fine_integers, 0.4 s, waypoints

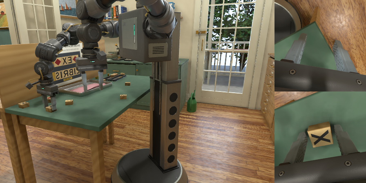R 597 3 25, 0 0 -100, 58 -81 0, 52. L 431 320 183, 0 0 -100, 100 1 0, 51. Base. Camera 592 1071 384, -41 -87 -28, -90 43 -1
59726,324,2547,29870,9597,9,5228,43062,32041,18332,22130,22284,60,5067,0,0,0

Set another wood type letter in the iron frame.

59748,349,2552,29878,9587,29,4694,43058,32046,18334,22130,22283,60,5067,0,0,0
